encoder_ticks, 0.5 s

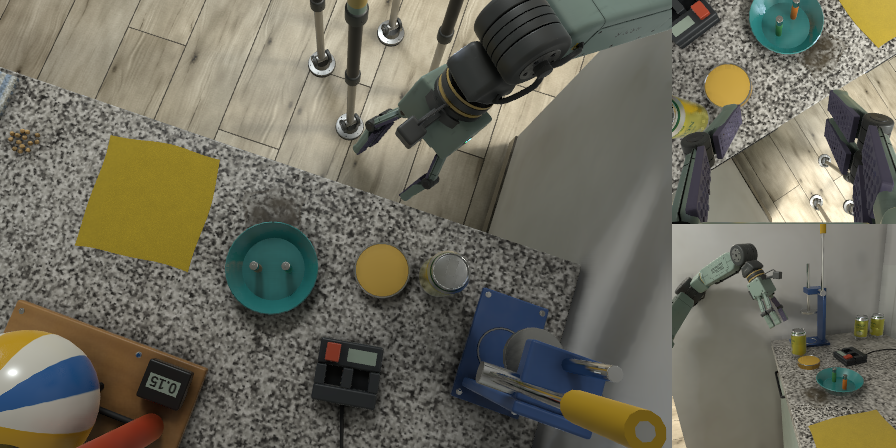R joints -32 116 57 109 56 78 -15, 541 -317 208, 5 -50 -86, -97 -22 7, 73. Torso joints 591. Camera 695 -464 896, -16 7 -98, 43 90 -1
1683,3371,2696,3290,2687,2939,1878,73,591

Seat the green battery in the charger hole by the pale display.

1861,3285,2786,3381,3107,2855,1513,36,592
